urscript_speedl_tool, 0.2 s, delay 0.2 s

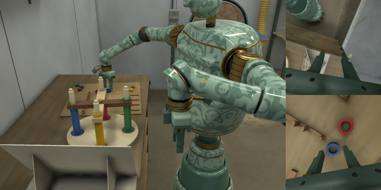R -245 727 1574, 0 100 -1, -73 0 68, 49. L 94 475 627, 1 100 -1, 5 -1 -100, 44. Base. Camera 769, -1 45 89, 100 2 0

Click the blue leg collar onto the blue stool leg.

speedl(in_tool([-0.002, 0.000, 0.019, 0.00, 0.00, 0.00]), a=5) # right
rq_move(141) # right
speedl(in_tool([0.000, 0.000, 0.000, 0.00, 0.00, 0.00]), a=5) # left
rq_move(152) # left
set_base([0.000, 0.000, 0.00])
